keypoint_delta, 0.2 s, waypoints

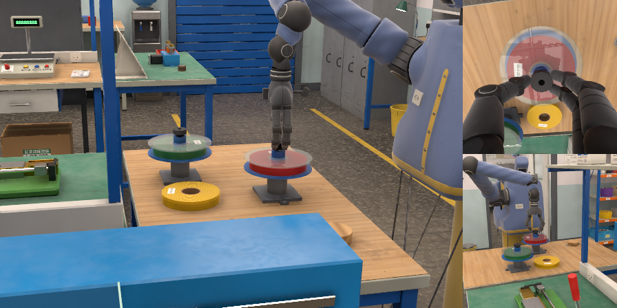R 144 506 1758, 0 100 0, 6 0 -100, 34, tips 0 -28 176, 15 29 178, -15 29 178. Camera 676, 0 30 95, 100 -1 0

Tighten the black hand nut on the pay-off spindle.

R501500500529500476472501524t500516495i500488497m500486496
